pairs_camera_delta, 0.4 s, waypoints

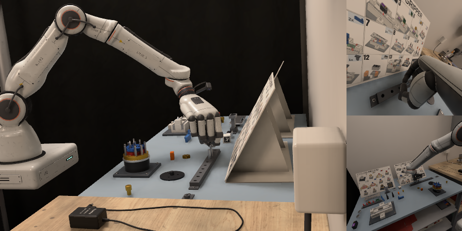R 128 109 1386, 15 98 8, 41 1 -91, 0, tips 25 54 154, 27 77 157, 9 61 96, -13 57 86, -30 57 77. Base. Camera 424, -9 -98 -19

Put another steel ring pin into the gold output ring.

position x=-3 y=-23 z=-4 rotation rx=+0.1 ry=+1.5 rz=+0.3 grip=+1 thumb thumb_x=+1 thumb_y=+4 thumb_z=-2 index index_x=+1 index_y=-3 index_z=-2 middle middle_x=+0 middle_y=+1 middle_z=-4 ring ring_x=-1 ring_y=+2 ring_z=-4 little little_x=+0 little_y=+2 little_z=-4 | base forward=+0 left=+0 turn_left=+0.0
